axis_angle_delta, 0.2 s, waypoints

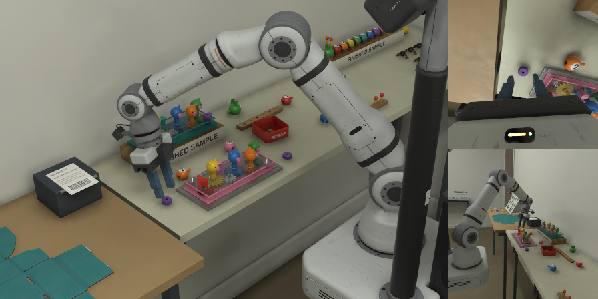R 477 344 45, -23 -9 -97, 37 -93 0, 40. Camera -601 1118 945, 64 -57 -52, -68 -73 -3

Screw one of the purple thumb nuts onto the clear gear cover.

position: -0.1 0.0 -1.9; rotation: -0.34 0.77 0.54 0.1
